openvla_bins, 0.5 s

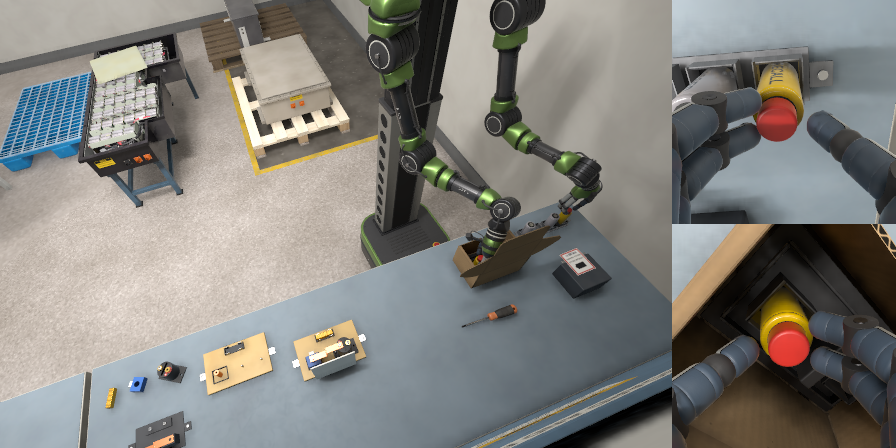R 527 124 1216, 9 50 86, 34 -83 45, 29, tips 0 -23 145, 12 23 147, -12 23 147. L 914 -61 1310, 7 57 82, 98 -18 3, 26, tips 0 22 146, 12 -21 146, -12 -21 147. Base. Camera 1196, -7 -57 -82

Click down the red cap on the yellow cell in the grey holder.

128 128 128 128 128 128 58 128 128 128 128 128 128 128 128 128 115 121 115 128 128 128 54 128 128 128 128 128 128 128 128 128 128 128 128
